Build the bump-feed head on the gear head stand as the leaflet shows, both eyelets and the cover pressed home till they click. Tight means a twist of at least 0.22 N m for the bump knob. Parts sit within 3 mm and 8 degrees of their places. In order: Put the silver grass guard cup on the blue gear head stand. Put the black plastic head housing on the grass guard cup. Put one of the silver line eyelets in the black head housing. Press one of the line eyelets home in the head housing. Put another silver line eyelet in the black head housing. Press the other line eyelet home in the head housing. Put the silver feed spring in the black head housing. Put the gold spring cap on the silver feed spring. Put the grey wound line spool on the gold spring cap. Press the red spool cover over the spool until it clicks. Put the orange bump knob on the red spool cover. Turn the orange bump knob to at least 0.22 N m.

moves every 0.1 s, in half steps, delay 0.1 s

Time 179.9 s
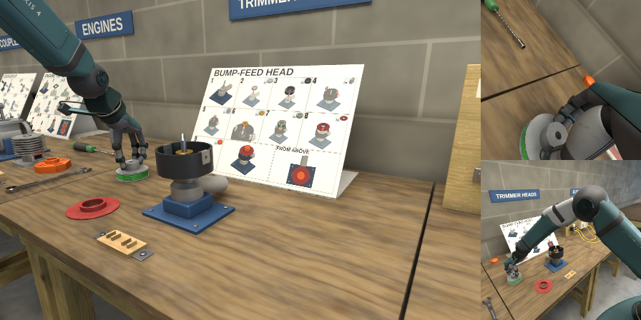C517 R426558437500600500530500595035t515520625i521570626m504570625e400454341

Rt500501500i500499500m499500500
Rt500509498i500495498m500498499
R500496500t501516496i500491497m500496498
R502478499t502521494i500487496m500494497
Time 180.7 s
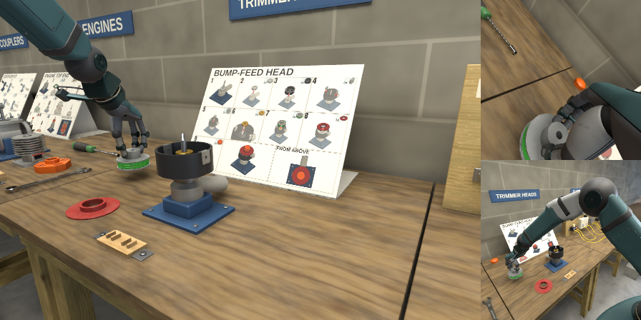C517 R429548434500600501533499594030t515523624i521568625m504569625e399449336

R553428437498514501500
R558434434500514500500
R560438430500514500500
R563442427498516501500
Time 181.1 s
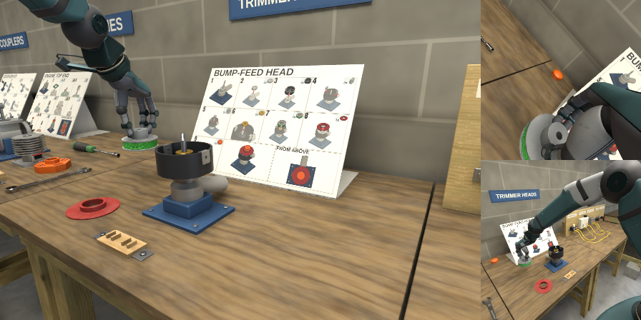C517 R440533421500600501542499591030t515523624i521567625m504569625e399440324

R565444426498516501500
R566446425497518500500
R567450422499518498500
R568454421500518500500
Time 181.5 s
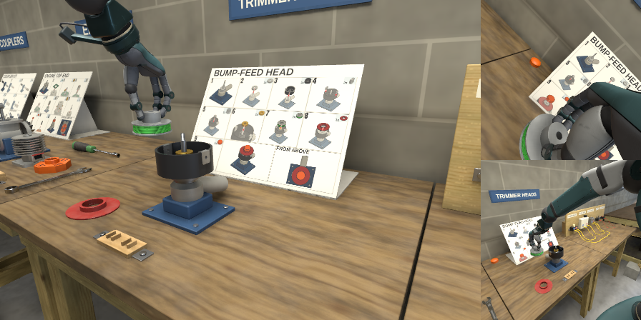C517 R453522406500600500553500585030t515523624i521567625m504569625e399434312

R570460420498520501500
R571470421498520501500
R566482425499518498500
R551504441499514498500
